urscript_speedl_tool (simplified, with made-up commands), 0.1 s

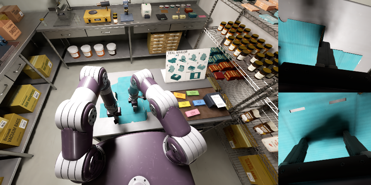R -41 880 456, 0 100 0, 14 0 -99, 89. L -176 834 329, 0 100 0, -99 0 -15, 0. Base. Head -8 56. Camera 894, 0 83 56, 100 0 0

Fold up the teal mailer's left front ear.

right: speedl(in_tool([0.000, 0.000, 0.000, 0.00, 0.00, 0.00]), a=5)
right: rq_move(11)
left: speedl(in_tool([0.000, -0.086, 0.063, 0.00, 0.00, 0.00]), a=5)
left: rq_move(255)
set_base([0.000, 0.000, 0.00])
set_head([0.00, 0.00])
